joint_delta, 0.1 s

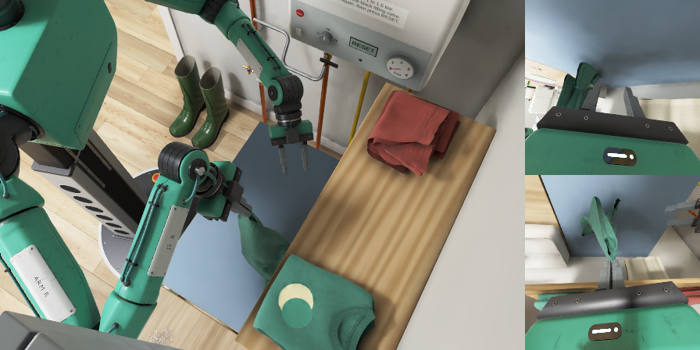R joints 58 44 -58 132 50 -104 74, 515 -182 1239, 46 -2 -89, 6 100 1, 2. L joints 33 31 -54 97 67 -49 -30, 587 28 1035, 25 -72 -65, 94 34 0, 44. Torso joints 889. Base. Camera 671 -475 2142, -14 38 -91, 98 21 -6

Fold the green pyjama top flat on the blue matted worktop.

R535481508497501501461498 L498528512529535493481500 B500500500
